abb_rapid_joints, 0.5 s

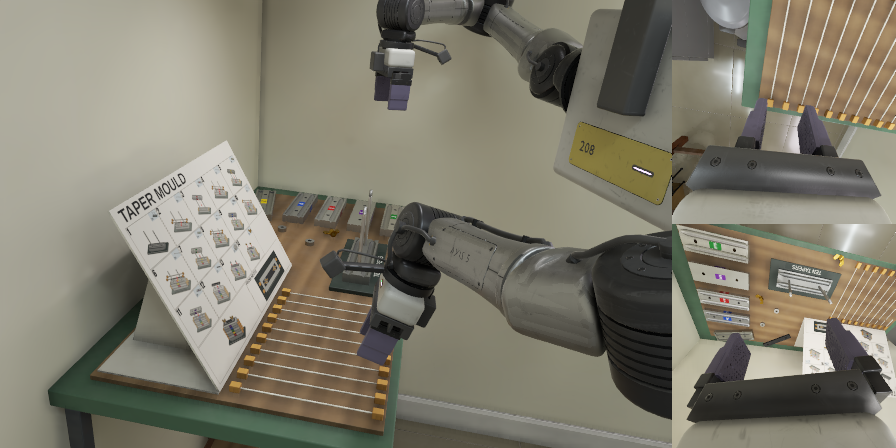R joints 15 106 -7 133 107 -85 39, 316 -414 371, 0 0 -100, 0 100 0, 94. L joints 76 33 -102 116 53 -71 73, 456 82 124, 28 -10 -95, -32 -95 1, 40. Torso joints 398. Base. Camera 658 657 542, -21 -90 -38, -98 19 8
T_ROB_R: MoveAbsJ [14.9,106.3,-7.2,132.9,107.1,-85.2,38.9], vmax, fine, tool0;
T_ROB_R: g_MoveTo 94.0;
T_ROB_L: MoveAbsJ [75.8,33.1,-102.4,116.1,53.2,-71.3,72.7], vmax, fine, tool0;
T_ROB_L: g_MoveTo 40.2;
Set_torso [398.5];
Set_base [0.0,0.0,0.0];

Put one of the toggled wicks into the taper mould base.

T_ROB_R: MoveAbsJ [14.8,106.4,-7.0,132.8,107.2,-85.3,38.9], vmax, fine, tool0;
T_ROB_L: MoveAbsJ [70.4,35.6,-106.0,114.9,43.3,-65.4,71.7], vmax, fine, tool0;
T_ROB_L: g_MoveTo 23.2;
